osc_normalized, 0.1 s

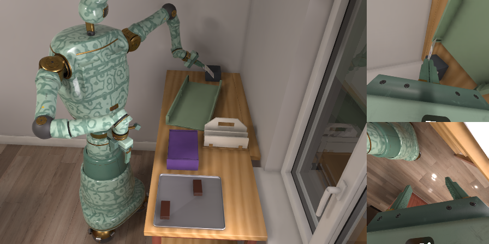R 429 -233 172, -15 0 -99, 99 1 -15, 85. L 201 755 166, 58 62 -53, -44 -30 -84, 0. Base. Camera 1253 -915 1129, -47 66 -59, 80 60 4

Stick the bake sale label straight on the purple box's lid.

[0.000, 0.000, 0.000, 0.000, 0.000, 0.000, -0.54, 0.076, -0.127, 0.001, 0.000, 0.000, 0.000, 1.00, 0.000, 0.000, 0.000]
